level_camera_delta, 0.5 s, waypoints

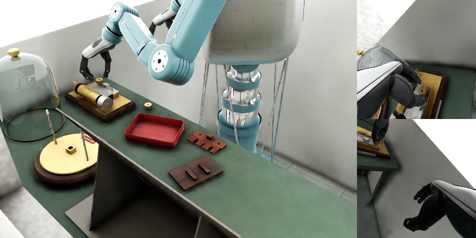R -66 522 1275, 0 100 0, -98 0 22, 55, tips 15 12 124, 21 82 126, 4 82 125. L -274 535 1028, 0 100 1, 96 0 27, 31, tips 15 -24 124, 24 -70 125, 7 -70 125. Base. Camera 617, -1 57 82, 100 1 0

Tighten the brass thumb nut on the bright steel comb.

R500500500500500500501t500499500i500501500m500500500 L501512501499429499499t500499500i500500500m500500500 B500500500
